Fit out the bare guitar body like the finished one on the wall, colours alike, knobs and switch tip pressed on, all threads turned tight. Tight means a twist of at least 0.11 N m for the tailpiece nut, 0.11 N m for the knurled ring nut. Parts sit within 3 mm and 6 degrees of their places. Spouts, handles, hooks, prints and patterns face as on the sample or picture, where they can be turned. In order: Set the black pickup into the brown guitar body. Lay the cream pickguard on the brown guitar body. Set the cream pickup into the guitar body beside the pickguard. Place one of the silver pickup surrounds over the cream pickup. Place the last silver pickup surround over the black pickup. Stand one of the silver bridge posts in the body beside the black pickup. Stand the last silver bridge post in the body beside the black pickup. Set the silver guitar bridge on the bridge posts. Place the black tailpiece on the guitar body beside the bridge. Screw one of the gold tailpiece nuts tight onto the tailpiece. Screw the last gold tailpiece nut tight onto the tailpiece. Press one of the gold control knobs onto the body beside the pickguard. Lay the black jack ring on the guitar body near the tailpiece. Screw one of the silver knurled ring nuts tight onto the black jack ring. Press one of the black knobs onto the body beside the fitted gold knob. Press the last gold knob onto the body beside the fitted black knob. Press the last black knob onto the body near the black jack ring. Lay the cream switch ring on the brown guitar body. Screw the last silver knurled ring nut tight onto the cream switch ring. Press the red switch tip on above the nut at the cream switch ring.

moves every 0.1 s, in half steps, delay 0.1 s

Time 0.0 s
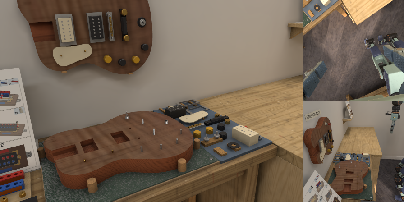C521 R603522363501600500599499514138e673438312

hold
B500501500
B501503500
B502507500
B502510500
B503514500
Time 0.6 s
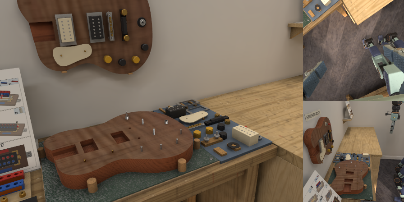C521 R602522363501600500599499514138e672438312

B504517500
B505520500
B506523500
B506525500
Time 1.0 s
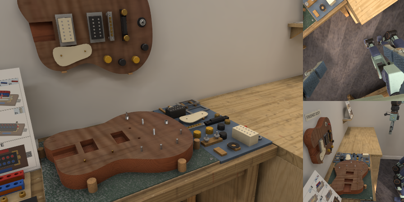C521 R594522363501600500599499514138e664438313

B507528500
B507530500
B508533500
B508534500
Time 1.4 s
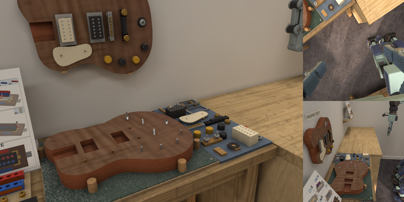C521 R582522365501600500599499514138e652438314

B509535499
B509536499
B509538500
B509538500
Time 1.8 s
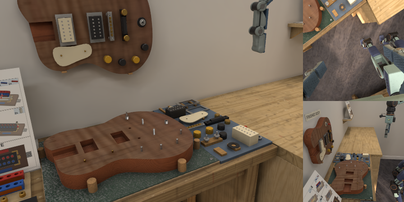C521 R566522366501600500599499513138e636438316

B509539500
B509539500
B509538500
B509537500
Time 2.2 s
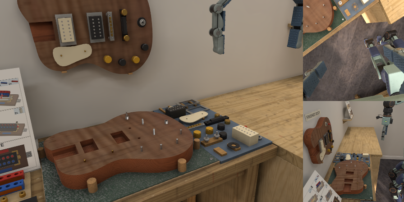C521 R549522368501600500599499513138e619438317

B509537500
B509535500
B509535500
B508532500
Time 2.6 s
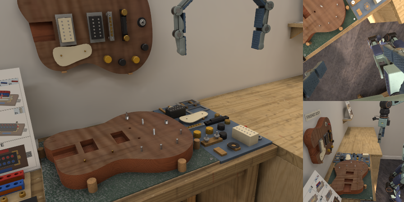C521 R532522369501600500599499513138e602438319

B507531500
B507529500
B506526500
B506523499
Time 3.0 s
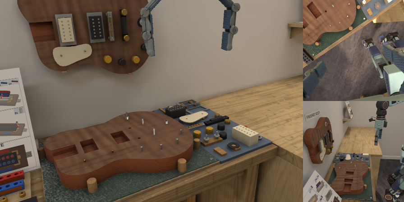C521 R518523371501600500599499513138e588438320

B505520499
B504517500
B503515500
B503511500
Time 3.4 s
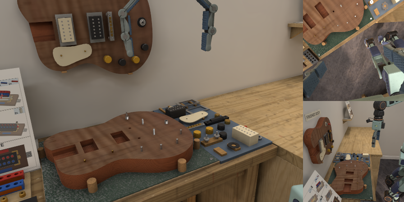C521 R509523372501600500599499513138e579438321

B502508500
B501504500
B501503500
B503506500
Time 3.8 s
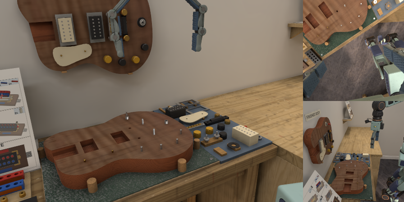C521 R505523372501600500599499513138e575438321

B507514500
B511522500
B514528500
B516530500
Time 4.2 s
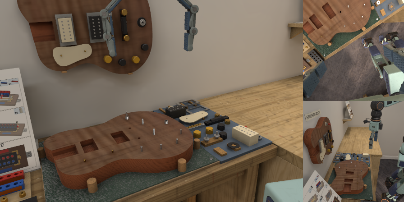C521 R499522374500600500599500513138e569438323

B516530501
B514528501
B512522500
B509516500
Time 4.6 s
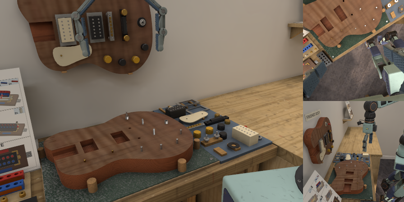C521 R485523379501600500599499513138e555438328

B504508500
hold
hold
hold
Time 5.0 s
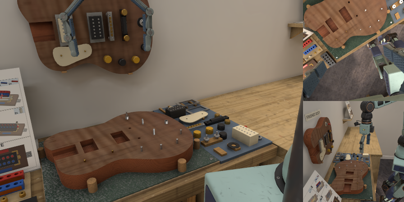C521 R480523381501600500599499513138e550438330

hold
hold
hold
R510504508
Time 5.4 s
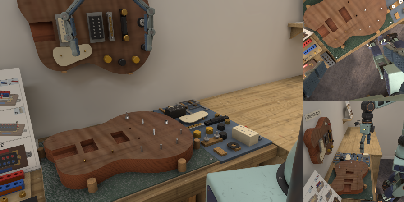C521 R481522381501600500599499513138e551438330

R521510517
R541520532500498500500
R557528546
R568534553500498500500
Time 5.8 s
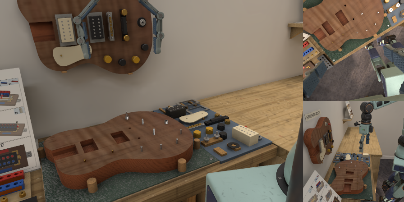C521 R487526386501600500599499514138e552438330

R571536555500496500500
R574536556
R575534558502498499500
R574536559503498501500
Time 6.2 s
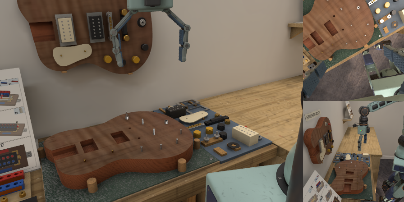C521 R503534398500600499599500516138e554438331

R573536557503496501500
R575536558
R573536557502498499500
R568534553502498499500
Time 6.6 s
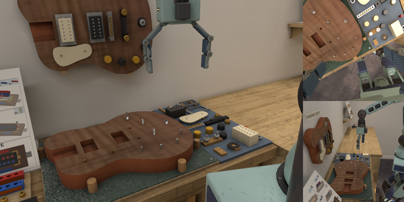C521 R519541410500600500598500519138e554439335

R561530548500498500500
R546522536
R527514523502498499500
R514506510
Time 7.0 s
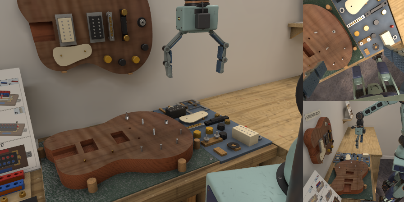C521 R531547420499600499598501520138e553440342

hold
hold
hold
R498494504500510500460
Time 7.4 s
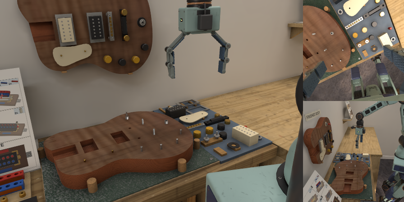C521 R532548420500600500598500521138e553441343

R495490513500522500460
R489486541500532500460
R481486571500540500460
R477492591500538500460
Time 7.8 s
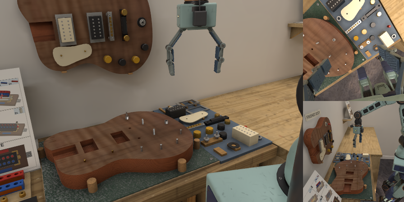C521 R531545427500600500600500502113e551442346

R477496598500534500460
R476498601500538500460
R477506598500544500471
R478526592503554501500
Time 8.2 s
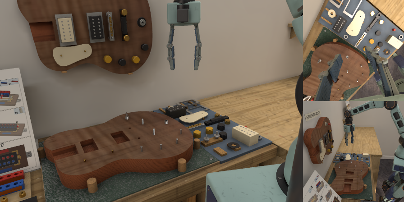C521 R525544448501600499596499473055e543450363

R478550582503562501500
R485570563503562501500e462562557
R489588548503558501500
R491594530503548501500
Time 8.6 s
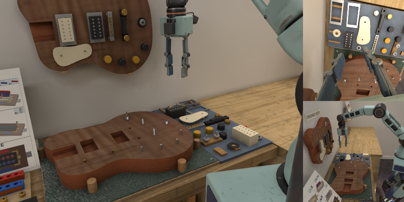C521 R521557464501600499575499433048e535465379

R495598521503542501500
R498598511501538502500
R499588506501532502500
R499564503503520501500
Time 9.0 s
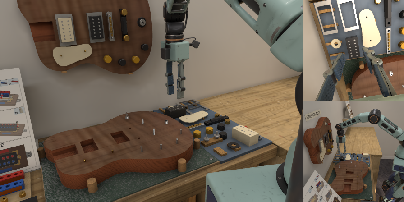C521 R520578468500600499551499414048e530475386

R500540500502510499500
R500518500
hold
hold
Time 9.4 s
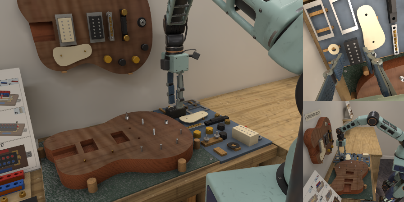C521 R520585468501600500544499410048e528480388

hold
R500512500
R500524500
R502526499
R500520500
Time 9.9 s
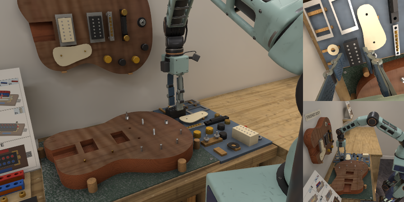C521 R520588468501600500544499410048e528481389

R500510500
R500504500
hold
R500500500501500502481
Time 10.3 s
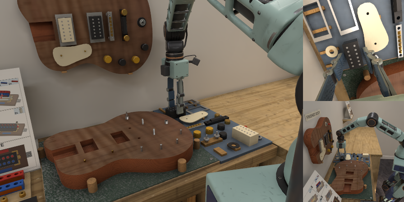C521 R520591468501600500544499410048e527482390

hold
R500500500500500500500
hold
hold
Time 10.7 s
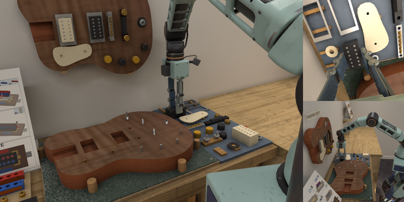C521 R520591468500600500544500410037e528482390

hold
R500500500500500500504
hold
hold
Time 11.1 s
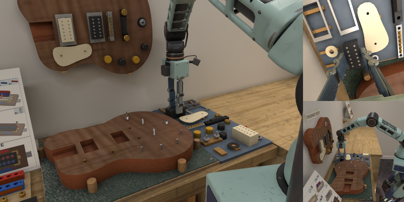C521 R520591468500600500544500410037e528482390

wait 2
R500486500
R499470498500496500500
R495442496500480500500
R488424486500462500500
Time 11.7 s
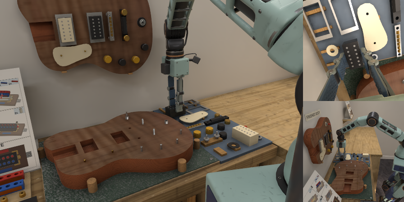C521 R520588468500600500545500411037e528480389

R473424467500448500500
R456438445499440498500
R444464432499444498500
R437484424497448499500
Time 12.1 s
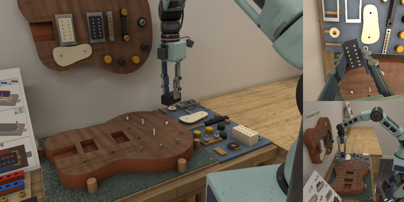C521 R515573461500600501574500433037e530469381

R436494420498450501500
R437498422500452500500
R436500420500452500500
R436500423499454498500
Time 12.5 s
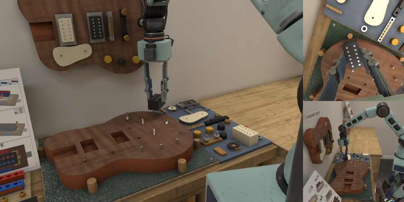C521 R501571444500600501594500466037e528461370

R435500421497458499500
R435500421498462501500
R436504423498462501500
R438510423498456501500
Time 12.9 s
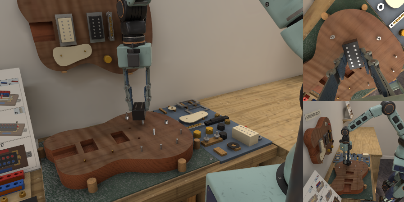C521 R487571427501600500600499498037e526457362

R445520433500448500500
R459526450500446500500
R476526472498460501500
R492520491498478501500
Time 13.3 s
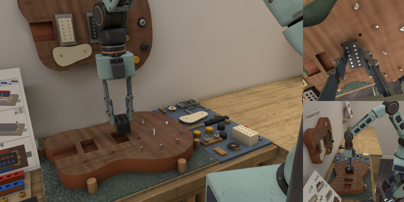C521 R475575413501600500593499536037e523456358

R502510499
hold
hold
hold
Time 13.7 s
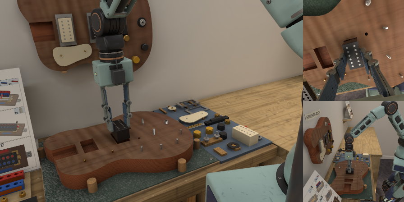C521 R474578412500600500589500545037e522457359

R498502501
R498506501
R500508500e492502496
R500506500
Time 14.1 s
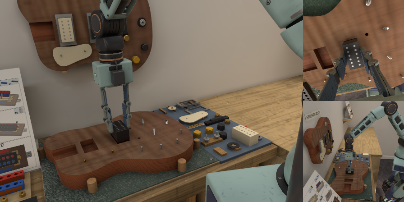C521 R474579412500600500590500545037e522457360

R500506500
R500510500
R502516499
R500520500
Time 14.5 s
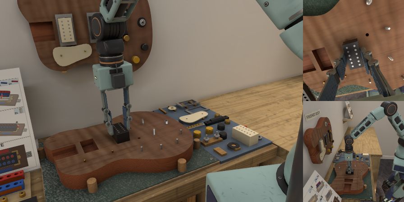C521 R474581412500600500590500545037e521458360

R500518500
R500514500
hold
hold
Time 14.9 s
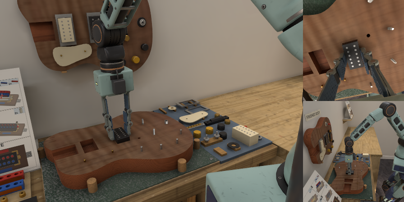C521 R474585412500600500590500545037e519460361

R500500500502500499511
hold
hold
hold
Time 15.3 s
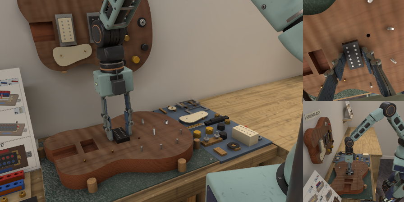C521 R474585412501600500590499545048e519460361

R500498500
R500486500
R504472502500504500522
R521464517500524500500
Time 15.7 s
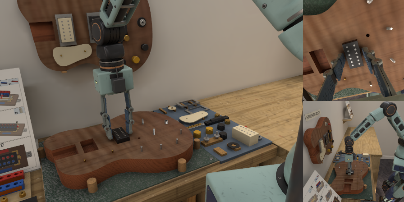C521 R474583412501600500590499544048e520459360

R544466533500546500500
R566476552500550500500
R582490560498544501500
R588498566498544501500
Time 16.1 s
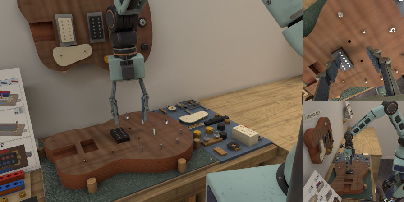C521 R485577420501600500599499515070e524456360

R589498568500550500500
R585500565502550499500
R586502567502552499500
R588504566500548500500
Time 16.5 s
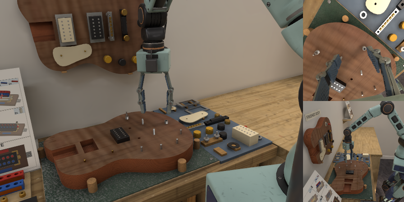C521 R504576435500600500598500478070e529457365

R585504565500544500500
R585512565500548500500
R580524562500552500500
R569542552502560499500
